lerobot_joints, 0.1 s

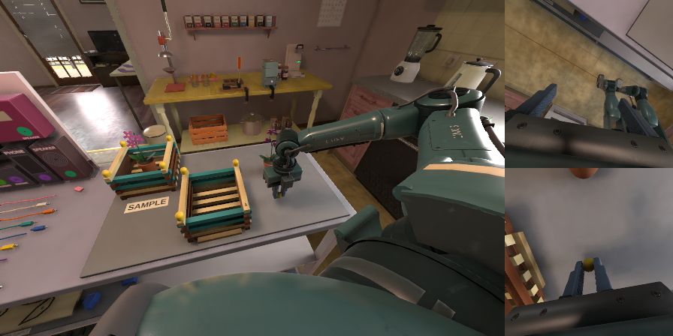R joints 100 70 -122 120 -98 69 64, 366 -314 48, 0 0 -100, -25 -97 0, 19. L joints 140 92 -130 132 -84 99 -139, 297 358 190, -1 0 -100, -1 -100 0, 110. Torso joints 429. Base. Head -31 43. Camera 100 -43 513, 62 -38 -68, -52 -85 0
{"right_j1.pos": 100.1, "right_j2.pos": 70.3, "right_j3.pos": -121.6, "right_j4.pos": 119.7, "right_j5.pos": -98.5, "right_j6.pos": 69.1, "right_j7.pos": 64.4, "right_grip.pos": 17, "left_j1.pos": 140.4, "left_j2.pos": 91.7, "left_j3.pos": -129.9, "left_j4.pos": 132.3, "left_j5.pos": -83.6, "left_j6.pos": 99.0, "left_j7.pos": -138.7, "left_grip.pos": 100, "t1.pos": 429.5, "forward.pos": 0.0, "left.pos": 0.0, "turn_left.pos": 0.0, "pan.pos": -31.4, "tilt.pos": 43.0}

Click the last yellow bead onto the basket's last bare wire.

{"right_j1.pos": 102.9, "right_j2.pos": 67.6, "right_j3.pos": -118.4, "right_j4.pos": 124.5, "right_j5.pos": -95.6, "right_j6.pos": 73.6, "right_j7.pos": 71.5, "right_grip.pos": 0, "left_j1.pos": 140.4, "left_j2.pos": 91.7, "left_j3.pos": -129.9, "left_j4.pos": 132.3, "left_j5.pos": -83.6, "left_j6.pos": 99.0, "left_j7.pos": -138.7, "left_grip.pos": 100, "t1.pos": 429.4, "forward.pos": 0.1, "left.pos": 0.2, "turn_left.pos": 0.0, "pan.pos": -31.5, "tilt.pos": 43.0}
